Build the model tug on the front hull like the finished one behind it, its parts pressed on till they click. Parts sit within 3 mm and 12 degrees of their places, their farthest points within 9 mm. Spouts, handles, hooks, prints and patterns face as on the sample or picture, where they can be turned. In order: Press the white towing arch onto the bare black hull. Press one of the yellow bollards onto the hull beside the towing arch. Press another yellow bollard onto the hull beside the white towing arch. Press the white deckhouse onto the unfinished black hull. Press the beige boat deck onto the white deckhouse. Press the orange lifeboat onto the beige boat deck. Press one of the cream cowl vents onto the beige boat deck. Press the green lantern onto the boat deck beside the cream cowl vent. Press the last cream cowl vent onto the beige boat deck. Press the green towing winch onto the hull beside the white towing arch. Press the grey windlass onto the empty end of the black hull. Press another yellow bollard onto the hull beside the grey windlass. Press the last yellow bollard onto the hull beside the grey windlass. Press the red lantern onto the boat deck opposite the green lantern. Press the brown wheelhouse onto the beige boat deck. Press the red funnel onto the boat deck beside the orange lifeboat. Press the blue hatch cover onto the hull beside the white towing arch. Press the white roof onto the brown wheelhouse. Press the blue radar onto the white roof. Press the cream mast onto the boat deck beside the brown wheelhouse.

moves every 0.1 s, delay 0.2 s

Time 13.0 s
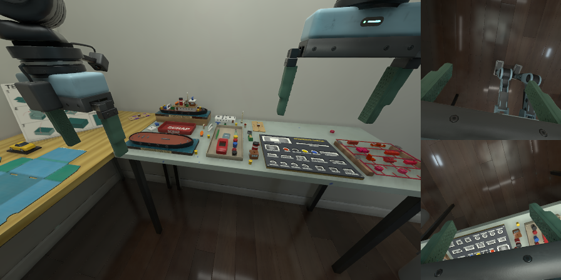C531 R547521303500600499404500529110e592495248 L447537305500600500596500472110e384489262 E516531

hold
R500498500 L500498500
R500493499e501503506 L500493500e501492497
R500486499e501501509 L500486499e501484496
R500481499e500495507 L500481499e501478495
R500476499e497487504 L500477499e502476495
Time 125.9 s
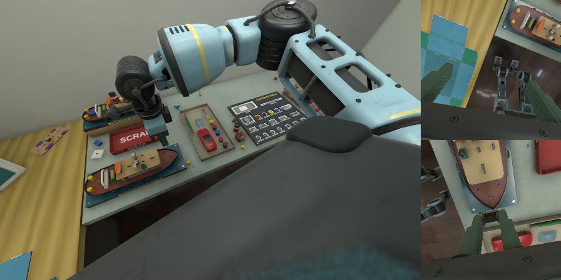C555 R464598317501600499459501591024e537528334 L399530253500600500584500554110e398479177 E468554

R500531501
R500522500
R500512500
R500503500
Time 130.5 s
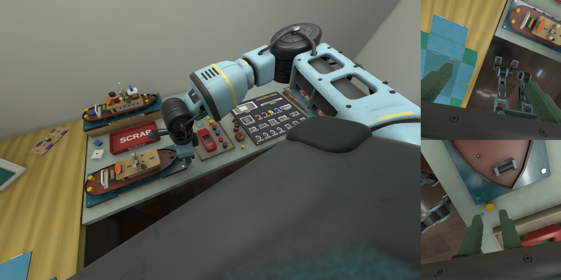C555 R481618313501600499467501594025e549537338 L399530253500600500584500554110e398479177 E468554

R500502500
R500500500
R500500500500500500500
hold
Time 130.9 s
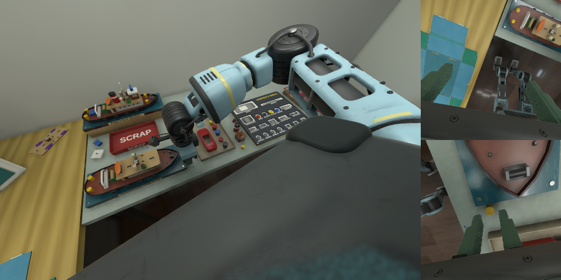C555 R481620313501600499459501591025e548537338 L399530253500600500584500554110e398479176 E468554

R500501500
R500507500500499500500
R501513499500498500500
R501514499
R500511500
R500506500
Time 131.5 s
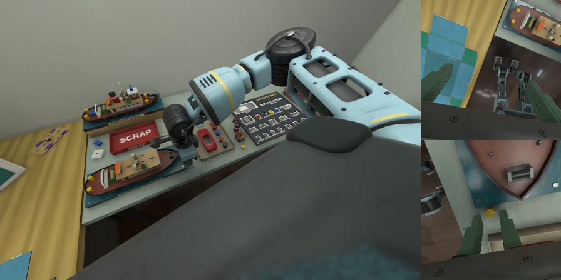C555 R481624313501600499457501590025e548539338 L399530253500600500584500554110e398479176 E468554

hold
hold
R500500500500500500495
hold
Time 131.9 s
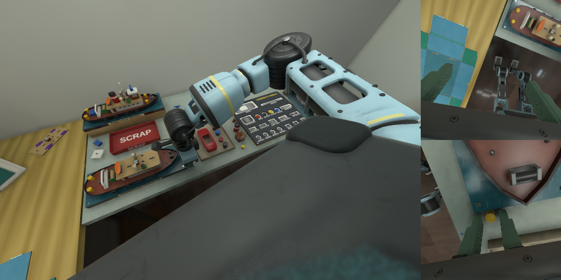C555 R481626313501600499457501590025e547540338 L399530253500600500584500554110e398479176 E468554

R500500500500500500495
hold
R500500500500500500495
hold
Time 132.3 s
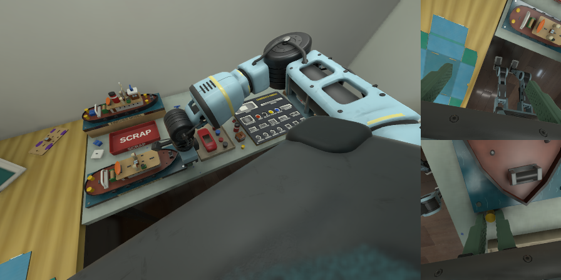C555 R481626313501600499457501590015e547540338 L399530253500600500584500554110e398479176 E468554

hold
R500500500500500500496
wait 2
R500492500
R499482501
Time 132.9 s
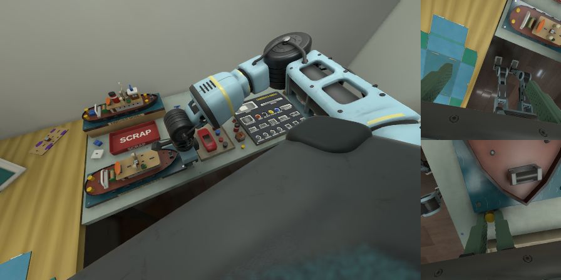C555 R481626313501600499457501590013e547540338 L399530253500600500584500554110e398479176 E468554

R495468502
R487459504
R471464509500501499500e481479495
R456475513500502499500
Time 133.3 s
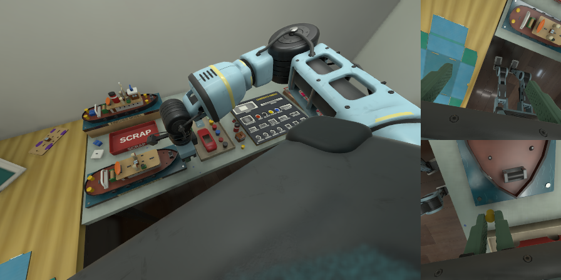C555 R479613314501600499457501590013e548534337 L399530253500600500584500554110e398479176 E468554

R450489515500502500500
R455502513
R473513508
R491519503
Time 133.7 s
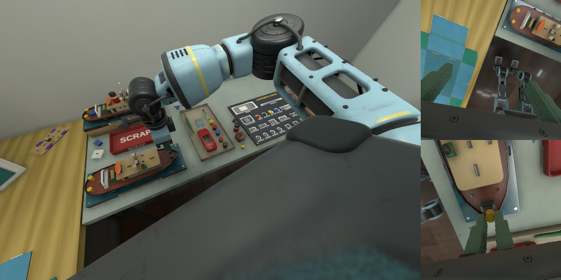C555 R459608320502600499459502591013e532533333 L399530253500600500584500554110e398479177 E468554

R500515501
hold
R500501500
hold
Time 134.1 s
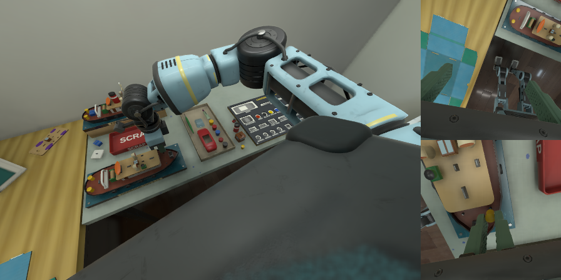C555 R457613320501600499459501591013e529536332 L399530253500600500584500554110e398479177 E468554

R500502500
R501507500499500500500
R502512501498500500500
R501512501
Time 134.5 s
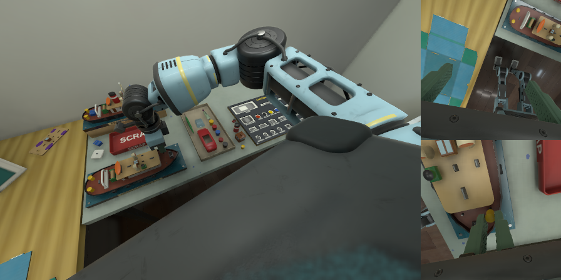C555 R457614320501600499459502591013e529537333 L399530253500600500584500554110e398479177 E468554

R500509501
R500509500
R501510500
R502511500
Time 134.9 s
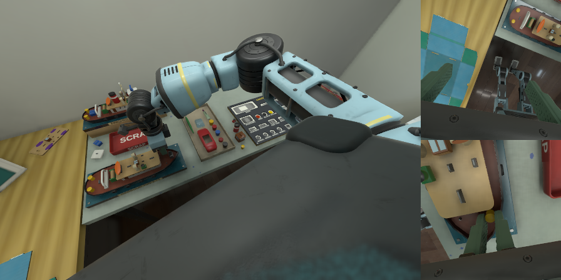C555 R457618321501600497459503591013e530540333 L399530253500600500584500554110e398479177 E468554

R502513500
R502514500
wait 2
R502507500
R502501500
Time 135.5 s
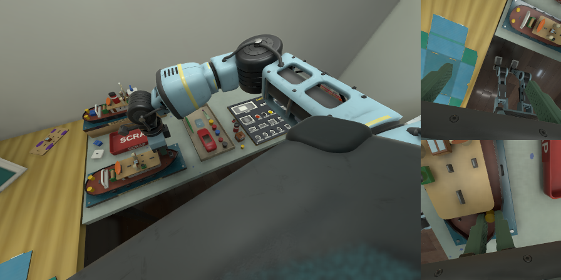C555 R457618321500600498459502591013e529540333 L399530253500600500584500554110e397479177 E468554

R502500500
R502500500500500499510
R502500500500500499506
hold
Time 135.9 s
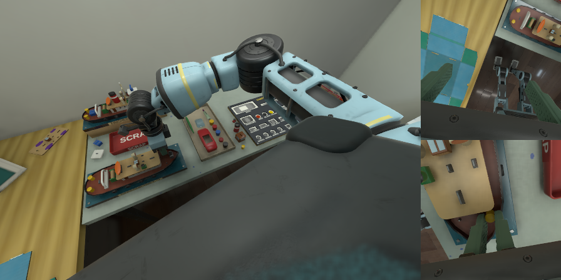C555 R457618320501600498459502591013e530539332 L399530253500600500584500554110e398479176 E468554

hold
R499498500
R499490500
R502480500500501500507
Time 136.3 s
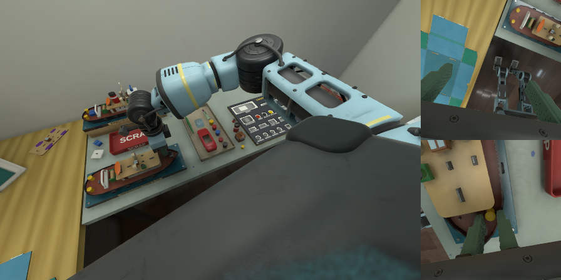C555 R457618320502600498459503591019e530539333 L399530253500600500584500554110e398479176 E468554

R514472502
R528471504500501500500e530478509
R543484506500502500500e542483511
R554498507500503500500
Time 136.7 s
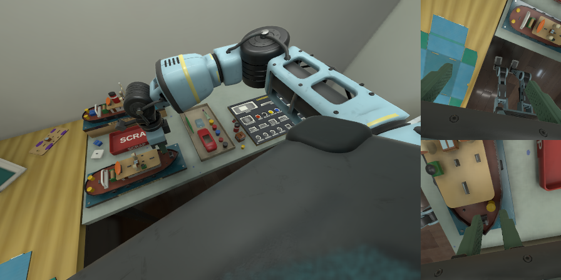C555 R461608321501600498460503592026e537532335 L399530253500600500584500554110e398479177 E468554

R559505508500504500500
R559505508500504500500
R559505508500504499500
R559505508500504499500e557499495
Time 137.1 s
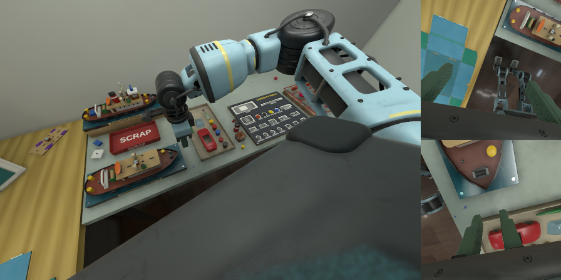C555 R484607324500600498465502594026e561531338 L399530253500600500584500554110e398479176 E468554

R558505508500504500500
R558505508500504500500
R560506508500504499500
R557506507501503499500
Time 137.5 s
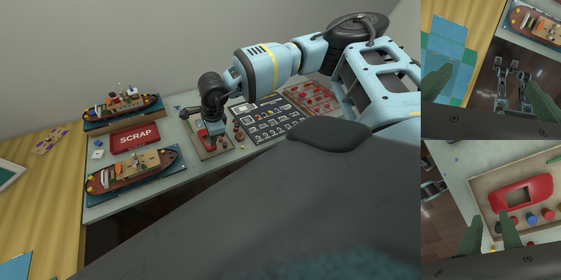C555 R510609328500600498471502596026e587533334 L399531254500600500584500554110e398479177 E468554

R550513506501502499500
R541521505500502499500
R524524503
R508522502
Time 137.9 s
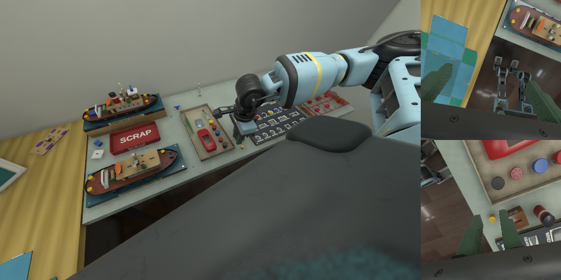C555 R533614330501600499475501597026e608538324 L399531254500600500584500554110e398479177 E468554

R501513501
hold
hold
R499507499e497498503
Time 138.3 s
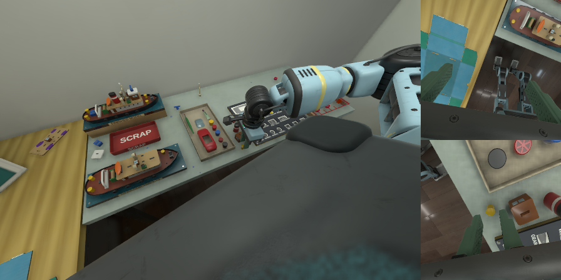C555 R538621331501600499475501597026e609540324 L399531254500600500584500554110e398479177 E468554

R498513499500499500500
R498513500
R499510500
hold
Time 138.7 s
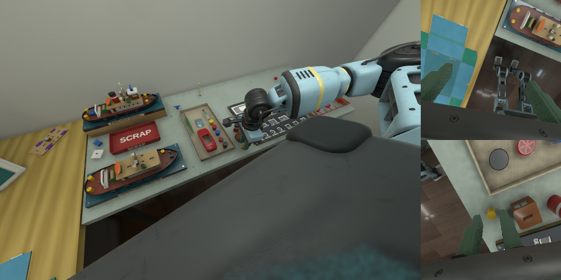C555 R537624330501600499475502597026e607539325 L399530253500600500584500554110e398479176 E468554

hold
R500500500500500501495
hold
R500500500500500500495
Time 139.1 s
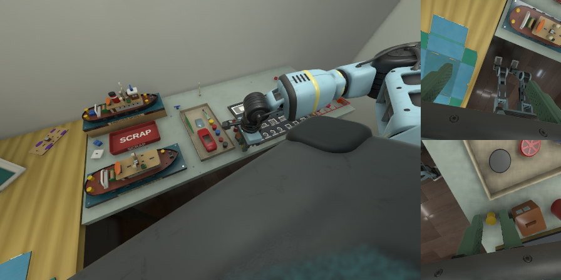C555 R537626330501600499475501597026e607540325 L399530253500600500584500554110e398479176 E468554

R500500500500500500495
R500500500500500500495
R500500500500500500495
R500500500500500500496
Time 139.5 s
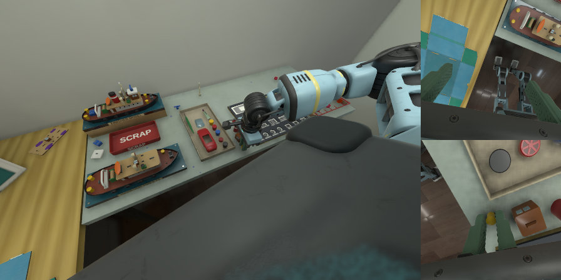C555 R537626330501600499475501597014e607540325 L399530253500600500584500554110e398479176 E468554

hold
R500500500500500500496
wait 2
R500492500
R498482500
R490471497
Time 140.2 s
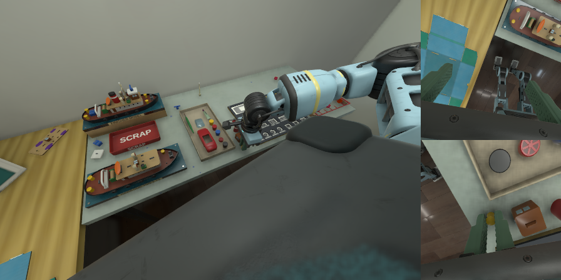C555 R537625330501600499475501597013e608539324 L399530253500600500584500554110e398479176 E468554

R480466494
R464474490500501499500e466485519
R450485486500502499500e448486526
R443491484500502500500e441491525
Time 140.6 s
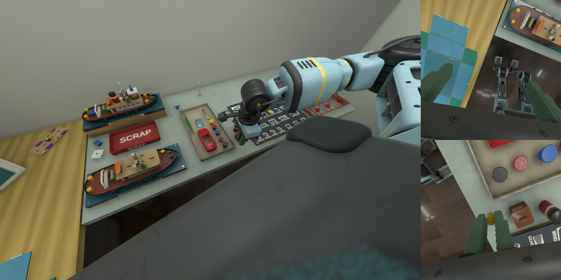C555 R525611327501600499476501597013e601534328 L399530253500600500584500554110e398479176 E468554

R443493483500503501500e441493519
R444493483500503501500e438493513
R443492483500502501500e438494508
R443494483499502500500e439496504
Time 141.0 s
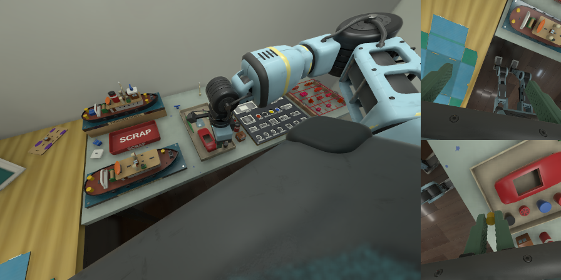C555 R503609321501600500479501598013e575531337 L399530253500600500584500554110e398479177 E468554

R444494483499503500500
R443492484
R444494484500502501500
R450502485
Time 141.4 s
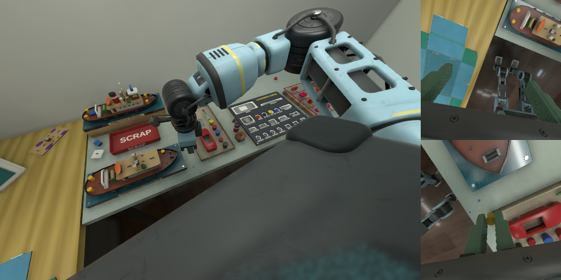C555 R478606314502600499482502598013e548530337 L399530253500600500584500554110e398479177 E468554

R458511487501502500500
R475518493
R491520498500500501500
R500513501
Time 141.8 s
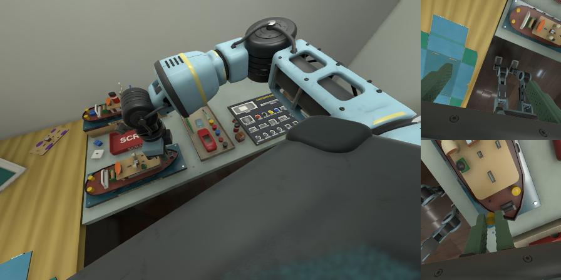C555 R461610309502600499485501599013e531534333 L399530253500600500584500554110e398479177 E468554

hold
R501500500
hold
R501501500
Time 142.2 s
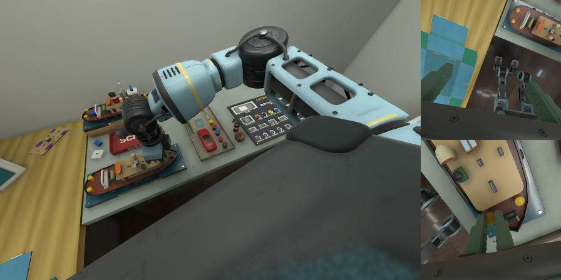C555 R461613309501600499485501599013e530536333 L399530253500600500584500554110e398479177 E468554

R502507501e500499500
R502512501499500501500
R501511500
R501509500
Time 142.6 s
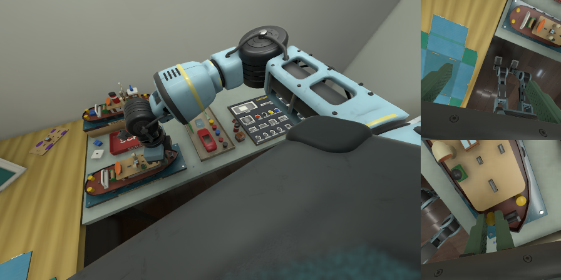C555 R461616309500600498485502599013e531536333 L399530253500600500584500554110e398479177 E468554

R500507500
R501509500
R501509500
R502512500
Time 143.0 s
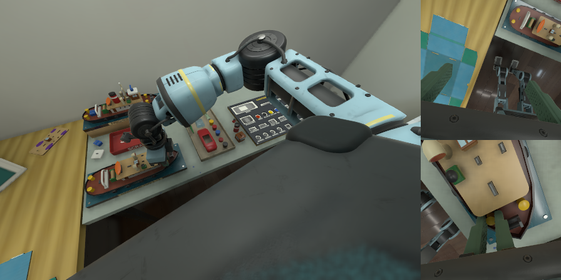C555 R461618309499600499485501599013e530538333 L399530253500600500584500554110e398479177 E468554

hold
hold
R502506500
R502501500
R502500500500500500500
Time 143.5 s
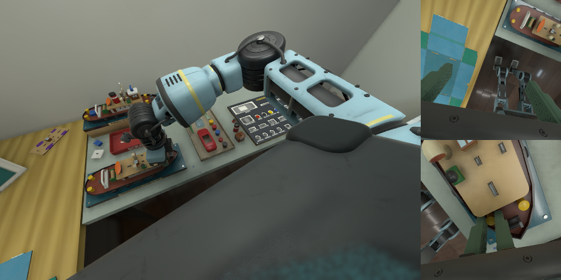C555 R461618309499600499485501599013e530538333 L399530253500600500584500554110e398479177 E468554

R502500500500500500510
R501500500500500500507
R500498500
R500489500
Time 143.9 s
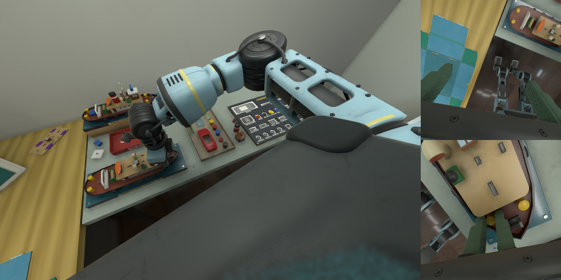C555 R461618309499600498485502599022e531538333 L399530253500600500584500554110e398479177 E468554

R501479501
R509470507500499500500
R519467516500498499500
R531479528500496499500
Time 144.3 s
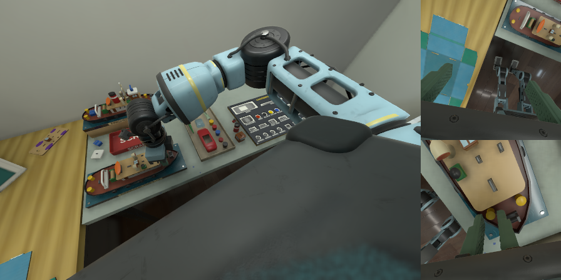C555 R462612309499600498484501599020e534534334 L399530253500600500584500554110e398479177 E468554

R541495536500493500503
R546503539500491500500e550498508
R546504539500491499500
R545504539500492499500
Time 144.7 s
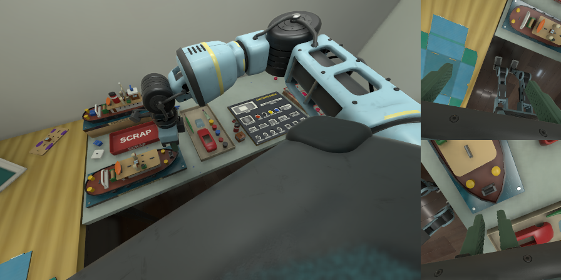C555 R477605322499600498477501597023e553531338 L399530253500600500584500554110e398479177 E468554

R546505539500492499500
R546504539501492500500
R546504540501491500500e541503494
R545504539500491499500e535501493
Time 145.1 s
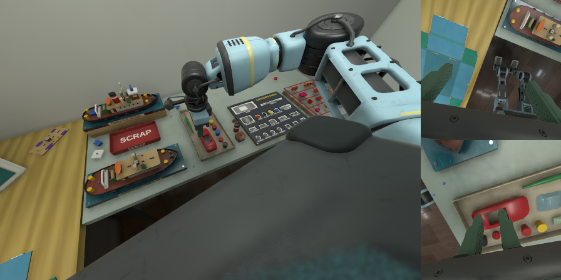C555 R499607341500600498463501593023e574533337 L399530253500600500584500554110e398479176 E468554

R545504540500491499500e535502491
R545504540501492500500e530504491
R544505539501492500500
R540515533500494499500
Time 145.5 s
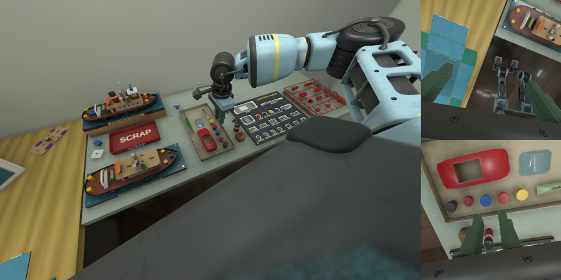C555 R516608356500600498453502588023e589533334 L399530253500600500584500554110e398479176 E468554

R531523526500496499500
R517525515
R505522505
R499513500
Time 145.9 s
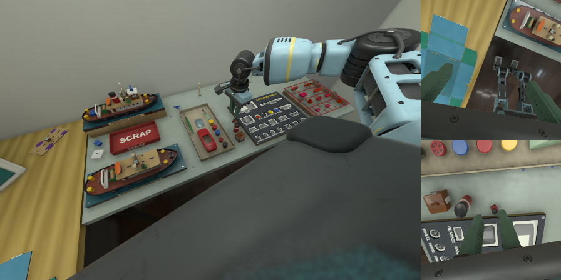C555 R532616369501600498446502584023e594538332 L399530253500600500584500554110e398479176 E468554

hold
R500500500
hold
R500502500
